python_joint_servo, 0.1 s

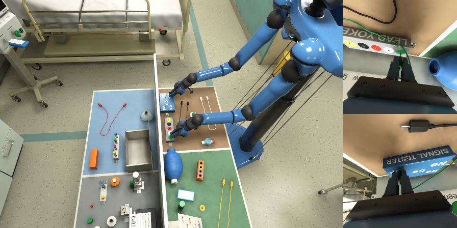R joints -20 21 61 -9 -43 14, 667 -31 58, 63 12 -77, -17 99 1, 13. L joints 12 10 80 1 -51 -2, 626 328 76, 63 12 -77, -18 98 1, 13. Torso joints 816. Base. Camera 634 1005 1338, 1 -56 -83, -100 -9 4
right.servo_j([-0.341, 0.374, 1.064, -0.150, -0.754, 0.246])
right.gripper.move(0.013)
left.servo_j([0.208, 0.177, 1.404, 0.018, -0.891, -0.038])
left.gripper.move(0.013)
torso.move(0.816)
base.move(0.000, 0.000, 0.000)

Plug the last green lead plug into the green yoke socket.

right.servo_j([-0.337, 0.395, 1.007, -0.137, -0.749, 0.239])
right.gripper.move(0.000)
left.servo_j([0.206, 0.188, 1.375, 0.016, -0.875, -0.035])
left.gripper.move(0.000)
torso.move(0.815)
